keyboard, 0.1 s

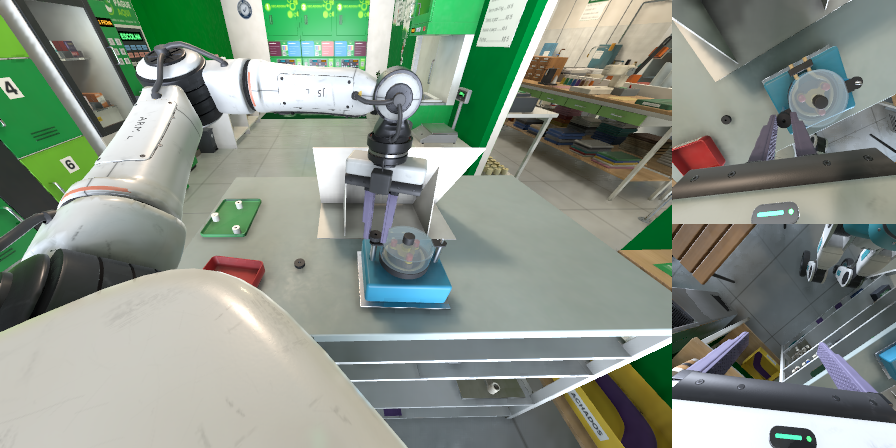R 466 184 -114, 0 100 0, -67 0 74, 128. L 84 314 356, 0 100 0, 94 0 -34, 25. Base. Head 48 39. Camera 1323, 0 63 78, 100 0 0

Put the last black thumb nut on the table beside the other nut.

L> r2 x10
